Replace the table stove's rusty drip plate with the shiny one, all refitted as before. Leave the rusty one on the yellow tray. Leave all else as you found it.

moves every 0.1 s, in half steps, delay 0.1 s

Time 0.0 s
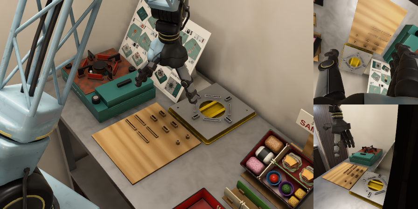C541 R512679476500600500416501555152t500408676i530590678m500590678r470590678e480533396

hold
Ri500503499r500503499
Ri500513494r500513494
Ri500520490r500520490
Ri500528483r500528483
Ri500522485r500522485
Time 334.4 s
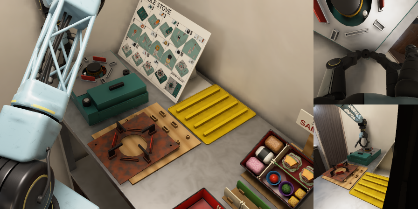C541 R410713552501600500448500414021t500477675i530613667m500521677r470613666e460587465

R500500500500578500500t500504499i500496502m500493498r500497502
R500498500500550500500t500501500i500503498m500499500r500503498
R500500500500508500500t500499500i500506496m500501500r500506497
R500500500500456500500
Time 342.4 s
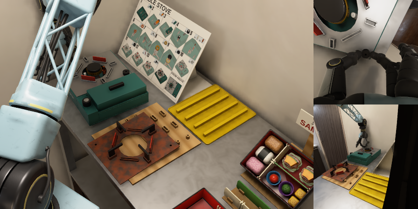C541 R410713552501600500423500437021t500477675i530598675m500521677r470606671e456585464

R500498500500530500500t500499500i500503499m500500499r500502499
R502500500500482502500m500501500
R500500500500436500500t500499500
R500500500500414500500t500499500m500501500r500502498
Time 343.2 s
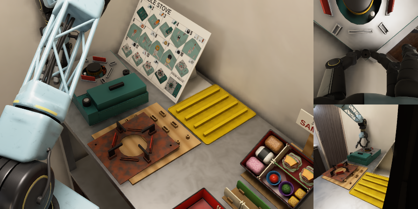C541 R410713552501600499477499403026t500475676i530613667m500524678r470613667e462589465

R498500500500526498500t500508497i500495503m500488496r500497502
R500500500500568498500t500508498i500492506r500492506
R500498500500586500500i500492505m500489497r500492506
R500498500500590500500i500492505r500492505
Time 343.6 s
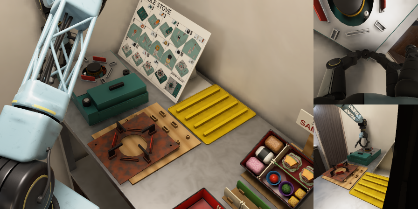C541 R410713552501600499451500413021t500477675i530613667m500521677r470614666e461588465

R500500500500584500500t500505499i500496503m500492498r500496503
R500498500500556500500t500501499i500502499m500497499r500502499
R500498500500516500500t500499500i500505497m500500499r500505497
R500500500500466500500m500501500
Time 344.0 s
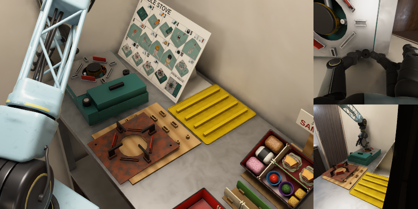C541 R410713551500600499415500447023t500476676i530609669m500522678r470612668e455584464

R500500500500428500500t500499500i500503498
R502500500500410500500t500499500m500501500r500501499
R500500500500408500500t500498499e536526505
R500500500500422500500t500502499i500512490m500497499r500510491
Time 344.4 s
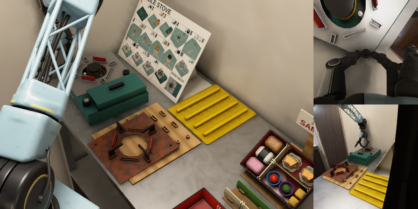C541 R410713552501600499454500411026t500475676i530612667m500524678r470613666e459587465

R500500500500452502500t500506499i500507494m500492498r500509492
R500500498500492500500t500509498i500498501m500487496r500504497
R500500498500540500500i500492506r500498502
R500500500500576500500t500507498i500492506r500495503
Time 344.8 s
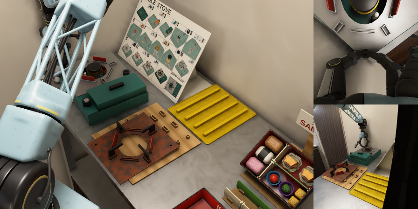C541 R410713552501600499476500403021t500477675i530617663m500521677r470616665e463590465

R500500500500588500500i500492505r500494504
R500498500500590498500i500492505r500494504
R500500500500576498500t500504499i500497502m500494498r500499501
R500500500500546500500t500501500i500504498m500499500r500503498
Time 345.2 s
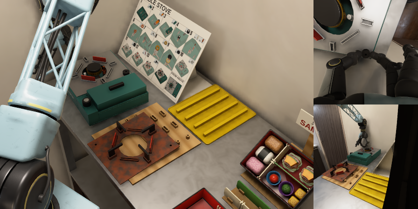C541 R410713552501600500422500437021t500477675i530607670m500521677r470609669e457585464

R502500500500502500500t500499500i500506496m500501500
R500500500500452500500
R500500500500420502500t500498500m500500499
R502500498500412502500m500501500e540526503
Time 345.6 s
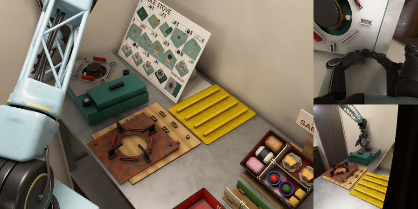C541 R410713552501600499436500423025t500475675i530612667m500523677r470613667e458586464

R500500500500412500500t500499500
R500500500500430500500t500502500i500511491m500497500r500511491
R498498500500460500500t500506499i500506496m500492498r500506495
R500500498500502500500t500509497i500496503m500488496r500498501
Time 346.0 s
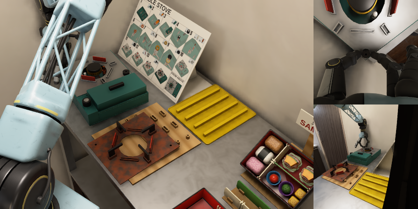C541 R410713552501600499480500402025t500475675i530617663m500523677r470617663e463590465

R500500500500550500500t500507498i500492506r500492506
R500500500500580500500t500508498i500492506m500489497r500492506
R500500500500588500500i500492505r500492505
R500498500500590500500t500507498i500492505r500492505
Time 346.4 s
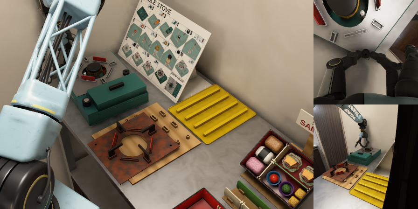C541 R410713552501600499444500417021t500477675i530611668m500522677r470611668e460588465

R500500500500570498500t500503499i500498501m500495499r500499501
R500500500500538498500t500499500i500505497m500500499r500505497
R502500500500492500500e510506501
R500500500500444502500t500499500m500501500
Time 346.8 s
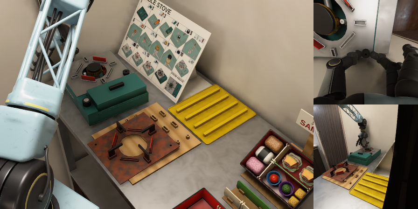C541 R410713552501600500415501447023t500476675i530609669m500523677r470610669e455584464

R502500498500416502500t500499500m500501500
R500500500500410500500t500499500m500501500
R500500500500414500500i500513489m500501500r500512491
R500500500500436500500t500503499i500512491m500496499r500511491
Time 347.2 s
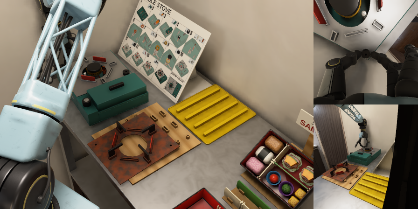C541 R410713552501600499461500408026t500475676i530612667m500524677r470612667e461588465

R500498500502464500500t500507498i500503498m500491498r500502498
R500500498500486500500t500509498i500492506m500488497r500495504
Rt500507498i500492506r500494505
Rt500508498i500492506m500489497r500496503
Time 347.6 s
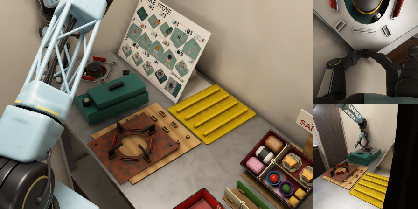C541 R410713552501600499485500401021t500477675i530616664m500522677r470613666e464590465

Ri500492505r500497502
Ri500492505r500497502
R500500500500526500500i500492505
R500500498500562500500i500492505
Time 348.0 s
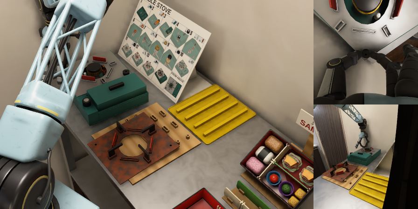C541 R410713552501600499482500402021t500477675i530607670m500521677r470607671e463590465

R500500498500582500500i500492505r500501499
R500500500500588500500e474482497
R500500500500588500500t500506498i500497501m500491497
R500500500500566500500t500503499i500501499m500496499r500503498
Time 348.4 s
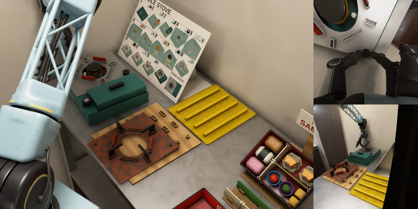C541 R410713552500600499429500430021t500477675i530599675m500521677r470604673e459586464

R500500500500532498500t500499500i500503498m500500501r500503498
R500500500500482500500m500501500
R500500500500436500500t500499500
R502502498500414500500t500499500m500501499
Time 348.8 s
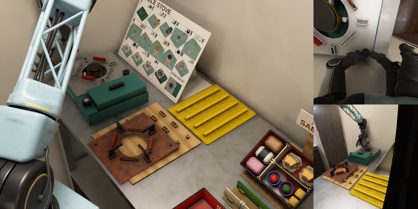C541 R410713552501600500428500430024t500476676i530601674m500523678r470603674e457586464

R500500500500410500500t500498500m500502500
R500500500500414502500t500501500i500524483m500499500r500517488
R500500500500440502500t500504499i500521486m500494499r500520485
R500500500500474500500t500508498i500509494m500489497r500514490
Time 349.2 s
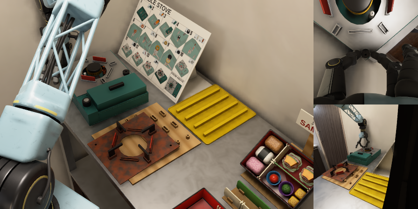C541 R410713552501600499477500403026t500475676i530613666m500524678r470610669e462589465

R498498500500522500500t500508497i500492506m500487496r500501499e498498500
R500498500500566500500i500492506m500489496r500494504
R500498500500586500500t500508498i500492505m500488496r500493505
R500498500500590498500i500492505r500492505
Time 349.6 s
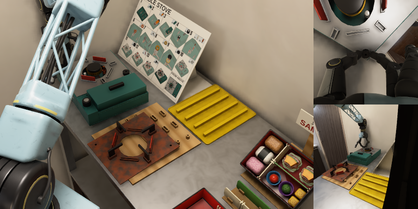C541 R410713552500600499453500412021t500477675i530612667m500521677r470613666e462589465

R500498500500586498500t500506498i500495503m500491497
R500498500500558500500t500502499i500502499m500497499r500501500
Rt500499500i500505497m500501500r500505497
R502500500500472500500i500505497
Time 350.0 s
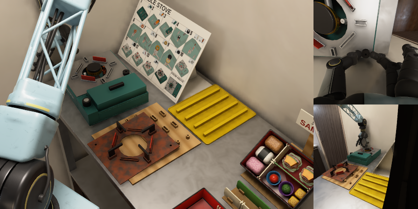C541 R410713551500600499415500447022t500476675i530608670m500522677r470611668e456584464

R500500500500430500500t500499500m500501500r500502498
R500500498500412500500m500501500r500502498
R500500500500410500500t500498500m500501500r500502499
R500500500500420502500t500501500i500513490m500498500r500515488e534526505
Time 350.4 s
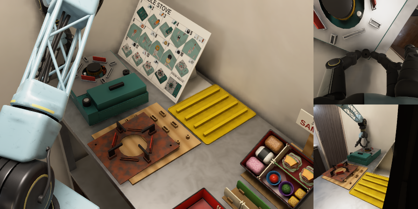C541 R410713552501600500452500412026t500475676i530611667m500524678r470609670e459587465

R500500500500448502500t500505499i500510493m500493498r500514489
R502500498500484500500t500508498i500499500m500488497r500505496
R500500498500530500500t500508498m500488496r500494504
R500500500500570500500t500508497i500492506m500488496r500492506
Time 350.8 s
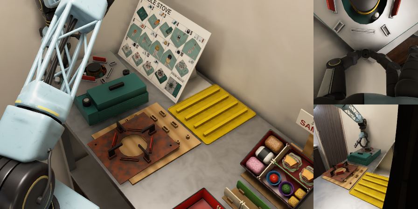C541 R410713552501600499472500404021t500477675i530615665m500521677r470618662e463590465

R500500500500588498500i500492505r500492506
R500500500500590498500i500492505r500492505
R500500500500580500500t500505499i500496502m500492498r500496503
R500498500500552500500t500501500i500504498m500498500r500502498
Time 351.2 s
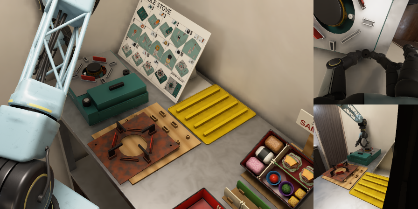C541 R410713552501600500424500435021t500477675i530607670m500521677r470609669e458586464

R500498500500512500500t500499500i500506496m500501500r500506496
R500500500500462500500
R502500500500424500500t500499500e532522504
R502500500500412500500t500499500m500501500
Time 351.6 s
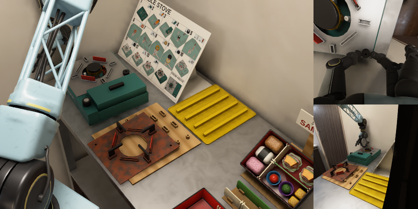C541 R410713551501600499428500431024t500476675i530612666m500523678r470614665e456585464

R500500500500412502500t500498500m500501500
R500500498500424502500t500501500i500511491m500497499r500509492
R500500500500452500500t500505499i500507495m500492498r500505496
R498500500500492500500t500509498i500497502m500487496r500496503
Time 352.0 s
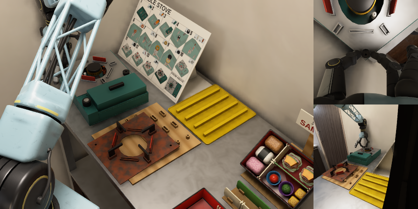C541 R410713552501600499479499402025t500475675i530618662m500523677r470618662e463590465

R498500500500542500500i500493505
R500500500500576500500t500508497i500492506m500488496r500492506
R500500500500588500500i500492505r500492505
R500500500500590498500t500507498i500492505r500492505e472480496
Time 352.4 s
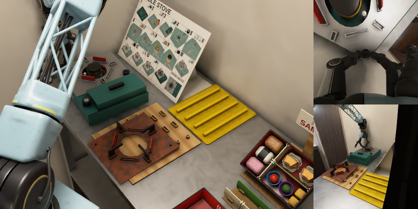C541 R410713552500600499447500415021t500477675i530612666m500521677r470612667e461588465

R500500500500576498500t500504499i500497502m500493498r500498502
R500498500500546500500t500501500i500504497m500499500r500504497
R500498500500502500500t500499500i500506496m500501500
R500500500500452500500r500504497
